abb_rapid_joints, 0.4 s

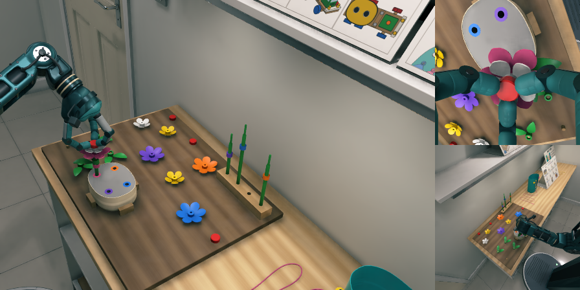R joints -19 -8 118 -50 -92 -113, 379 -15 978, 12 -17 -98, -52 83 -21, 18, tips 0 -17 136, 15 9 136, -16 9 136. Torso joints 839. Base. Camera 119 -850 1634, 49 62 -61, 82 -58 7
MoveAbsJ [-19.5,-7.5,118.1,-50.0,-92.5,-113.5], vmax, fine, tool0;
g_MoveTo 18.4;
Set_thumb [0.0,-17.3,135.6];
Set_index [14.9,8.6,135.8];
Set_middle [-15.6,9.0,136.0];
Set_torso [839.0];
Set_base [0.0,0.0,0.0];

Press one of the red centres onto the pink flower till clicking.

MoveAbsJ [-20.4,-7.9,117.6,-50.3,-92.6,-112.4], vmax, fine, tool0;
g_MoveTo 3.0;
Set_thumb [0.0,-4.1,125.8];
Set_index [-3.5,-4.3,118.3];
Set_middle [2.3,-4.0,120.8];
